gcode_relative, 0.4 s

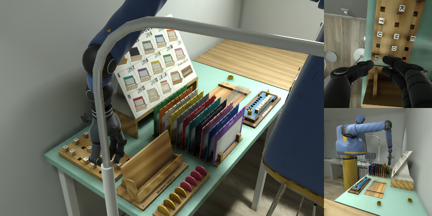R 618 264 94, 0 -1 -100, 15 -99 1, 19, tips 0 -22 176, 15 20 178, -15 20 178. Base. Camera -74 765 856, 56 -61 -56, -74 -67 0

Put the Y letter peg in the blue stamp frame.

G91 G1 X1.4 Y7.6 Z-25.2 A0.1 B0.3 C8.6 S19.3
